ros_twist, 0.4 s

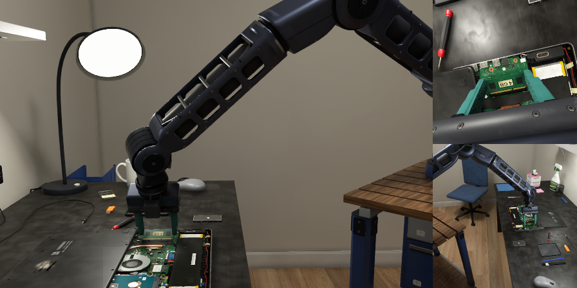R 590 629 37, 30 -30 -91, -71 -71 0, 67. Camera -171 1189 395, 70 -70 -17, -71 -71 -1

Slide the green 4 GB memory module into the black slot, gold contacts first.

twist: {linear: {x: -0.003, y: 0.000, z: -0.005}, angular: {x: 0.00, y: 0.00, z: 0.00}}
gripper: {position: 0.055}
